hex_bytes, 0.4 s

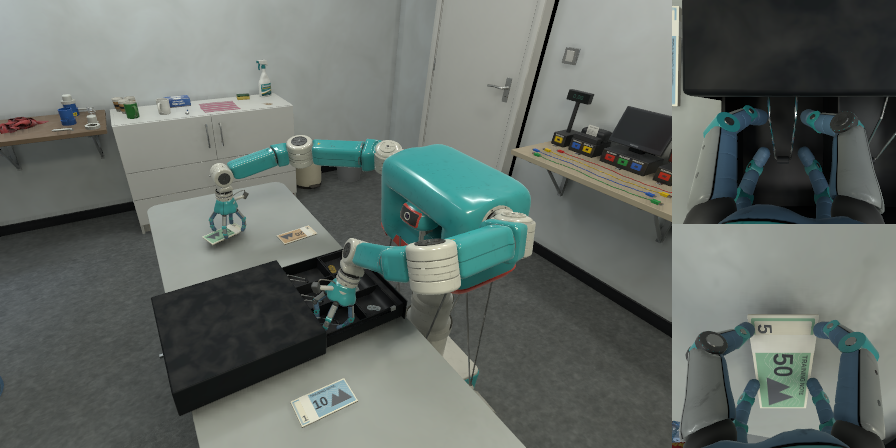R -385 781 1229, -1 100 -1, 4 -1 -100, 84, tips 0 -49 123, 49 0 123, 0 49 124, -52 0 124. L -8 780 767, -36 91 -21, -91 -29 31, 52, tips 0 33 123, 32 0 123, 0 -33 123, -32 0 123. Base. Camera 824, 1 52 85, 100 -2 0

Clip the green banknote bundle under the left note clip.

97990E78780280583A727800800800800800800800800800800800800802806814800800800C8080074E80075E8008008008A88008B9800800800800800
